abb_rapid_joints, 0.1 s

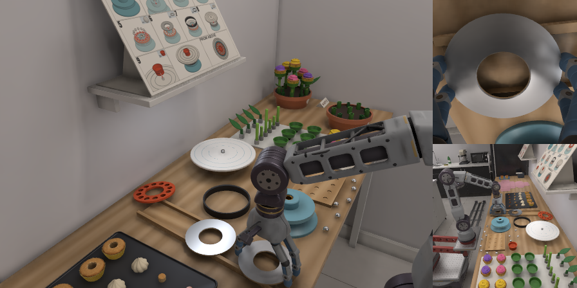R joints -14 -9 124 0 65 23, 638 78 29, 1 0 -100, 99 -15 1, 120, tips 19 -70 147, 18 65 148, -18 66 148, -18 -69 146. Torso joints 146. Camera 412 624 652, 48 -74 -47, -84 -54 -2
MoveAbsJ [-13.7,-9.2,123.9,-0.2,64.9,22.6], vmax, fine, tool0;
g_MoveTo 119.6;
Set_thumb [18.8,-70.2,147.3];
Set_index [18.4,65.4,147.7];
Set_middle [-18.4,65.7,147.6];
Set_ring [-18.4,-68.7,146.5];
Set_torso [146.3];

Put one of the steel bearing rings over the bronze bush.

MoveAbsJ [-8.1,-10.4,120.9,-0.2,69.1,22.5], vmax, fine, tool0;
g_MoveTo 104.9;
Set_thumb [18.4,-52.9,151.1];
Set_index [18.4,31.6,150.5];
Set_middle [-18.4,32.0,150.4];
Set_ring [-18.4,-31.4,150.4];
